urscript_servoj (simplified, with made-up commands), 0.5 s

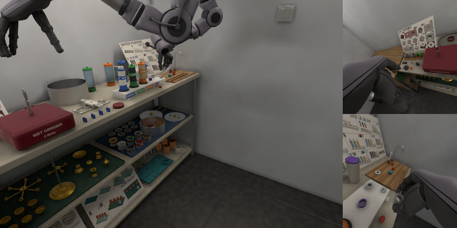R joints -35 10 103 -26 -91 146, 128 -449 952, 14 -19 -97, -68 -73 5, 24, tips 15 27 124, 22 66 126, 5 66 125, -12 41 57, -28 39 52. L joints 19 3 107 3 -89 1, 553 285 1184, 0 0 -100, -100 0 0, 96, tips 15 12 123, 26 -105 124, 5 -106 125, -16 -106 122, -40 -102 103. Torso joints 716. Base. Camera 301 899 1252, -15 -89 -42, -98 17 -3
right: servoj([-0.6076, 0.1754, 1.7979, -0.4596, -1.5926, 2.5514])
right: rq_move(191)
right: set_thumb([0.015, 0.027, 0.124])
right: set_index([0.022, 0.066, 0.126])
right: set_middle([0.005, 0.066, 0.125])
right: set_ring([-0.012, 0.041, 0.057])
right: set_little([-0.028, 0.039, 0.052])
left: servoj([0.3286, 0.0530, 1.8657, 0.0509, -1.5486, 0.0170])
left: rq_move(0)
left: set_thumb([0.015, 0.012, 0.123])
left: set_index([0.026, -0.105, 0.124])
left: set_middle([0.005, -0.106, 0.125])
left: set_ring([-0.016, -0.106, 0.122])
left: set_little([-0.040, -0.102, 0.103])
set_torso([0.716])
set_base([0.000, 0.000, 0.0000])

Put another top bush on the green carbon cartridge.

right: servoj([-0.4617, 0.0629, 1.9986, -0.5946, -1.7795, 2.1519])
right: rq_move(230)
right: set_thumb([0.016, 0.038, 0.121])
right: set_index([0.021, 0.060, 0.124])
right: set_middle([0.005, 0.060, 0.123])
right: set_ring([-0.012, 0.042, 0.056])
right: set_little([-0.027, 0.040, 0.051])
left: servoj([0.3294, 0.0522, 1.8651, 0.0495, -1.5482, 0.0165])
set_base([0.000, 0.000, -0.0002])
